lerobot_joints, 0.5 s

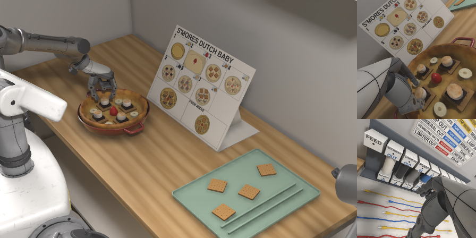R joints 63 71 -39 81 -116 79 -145, 714 -408 238, 0 0 -100, 97 -26 0, 104, tips 9 -10 133, 25 112 135, 7 113 135, -11 113 131. L joints 36 103 -61 84 132 -34 -39, 511 711 64, 0 0 -100, -98 22 0, 20, tips 14 -25 134, 17 -76 135, 7 -47 80, -11 -43 71. Torso joints 693. Base. Camera -81 -942 1163, 39 72 -57, 87 -48 -1
{"right_j1.pos": 63.2, "right_j2.pos": 71.1, "right_j3.pos": -38.5, "right_j4.pos": 81.4, "right_j5.pos": -115.7, "right_j6.pos": 79.4, "right_j7.pos": -144.5, "right_grip.pos": 100, "right_thumb_x.pos": 8.8, "right_thumb_y.pos": -10.0, "right_thumb_z.pos": 133.1, "right_index_x.pos": 24.9, "right_index_y.pos": 112.2, "right_index_z.pos": 134.9, "right_middle_x.pos": 6.5, "right_middle_y.pos": 112.7, "right_middle_z.pos": 135.3, "right_ring_x.pos": -11.4, "right_ring_y.pos": 113.1, "right_ring_z.pos": 131.3, "left_j1.pos": 35.7, "left_j2.pos": 102.5, "left_j3.pos": -61.1, "left_j4.pos": 84.4, "left_j5.pos": 131.8, "left_j6.pos": -33.5, "left_j7.pos": -38.9, "left_grip.pos": 19, "left_thumb_x.pos": 14.5, "left_thumb_y.pos": -25.2, "left_thumb_z.pos": 133.5, "left_index_x.pos": 16.7, "left_index_y.pos": -76.3, "left_index_z.pos": 135.2, "left_middle_x.pos": 6.9, "left_middle_y.pos": -46.6, "left_middle_z.pos": 79.9, "left_ring_x.pos": -11.0, "left_ring_y.pos": -43.3, "left_ring_z.pos": 71.1, "t1.pos": 693.3, "forward.pos": 0.0, "left.pos": 0.0, "turn_left.pos": 0.0}

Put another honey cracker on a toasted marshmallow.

{"right_j1.pos": 63.2, "right_j2.pos": 71.0, "right_j3.pos": -38.5, "right_j4.pos": 81.4, "right_j5.pos": -115.7, "right_j6.pos": 79.4, "right_j7.pos": -144.5, "right_grip.pos": 100, "right_thumb_x.pos": 8.8, "right_thumb_y.pos": -9.9, "right_thumb_z.pos": 133.1, "right_index_x.pos": 24.9, "right_index_y.pos": 112.2, "right_index_z.pos": 134.9, "right_middle_x.pos": 6.5, "right_middle_y.pos": 112.7, "right_middle_z.pos": 135.4, "right_ring_x.pos": -11.4, "right_ring_y.pos": 113.1, "right_ring_z.pos": 131.4, "left_j1.pos": 36.9, "left_j2.pos": 104.4, "left_j3.pos": -59.9, "left_j4.pos": 85.0, "left_j5.pos": 131.3, "left_j6.pos": -36.1, "left_j7.pos": -37.3, "left_grip.pos": 20, "left_thumb_x.pos": 14.9, "left_thumb_y.pos": -25.7, "left_thumb_z.pos": 133.6, "left_index_x.pos": 16.7, "left_index_y.pos": -76.0, "left_index_z.pos": 135.1, "left_middle_x.pos": 6.8, "left_middle_y.pos": -46.6, "left_middle_z.pos": 79.9, "left_ring_x.pos": -11.0, "left_ring_y.pos": -43.2, "left_ring_z.pos": 70.3, "t1.pos": 693.3, "forward.pos": 0.0, "left.pos": 0.0, "turn_left.pos": 0.0}
